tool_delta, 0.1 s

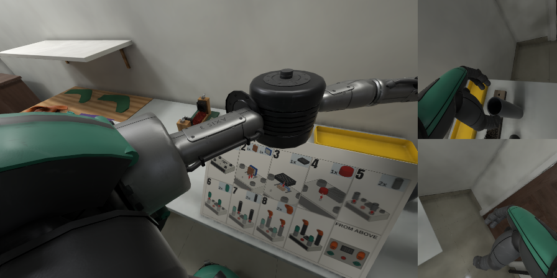R 550 300 -105, -1 100 0, 99 1 16, 68, tips 15 5 124, 23 88 126, 6 88 125, -10 40 66, -21 39 60. L 529 324 221, 0 100 1, -97 0 -25, 63, tips 15 -8 124, 23 -86 125, 6 -86 125, -10 -40 66, -22 -39 60. Base. Head 46 38. Camera 534, -7 68 73, 100 9 0

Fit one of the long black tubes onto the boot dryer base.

R500500500t500500500i500500500r500500500l500500500 L500501501500500500501t500500500i500500500m500500500r500500499l500500500 E499500
